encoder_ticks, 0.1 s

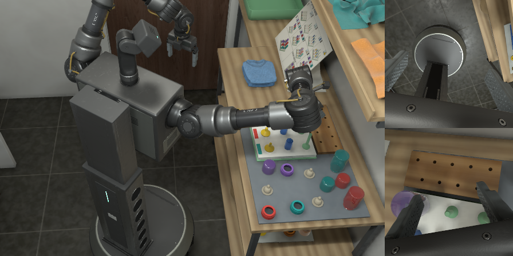R joints -24 117 17 113 -59 -15 -21, 512 -584 195, 50 -32 -80, -54 -84 0, 76. L joints 152 -4 -123 110 -31 46 -149, 387 -9 286, 0 0 -100, 0 -100 0, 110. Torso joints 673. Base. Camera -781 -737 1458, 56 32 -76, 52 -85 2
1780,3377,2245,3336,1377,1875,1808,76,3780,2004,651,3304,1694,2574,354,110,673,0,0,2048

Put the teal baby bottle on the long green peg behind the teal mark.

1841,3338,2199,3227,1339,2003,1674,76,3780,2004,651,3305,1694,2573,353,110,673,0,0,2048
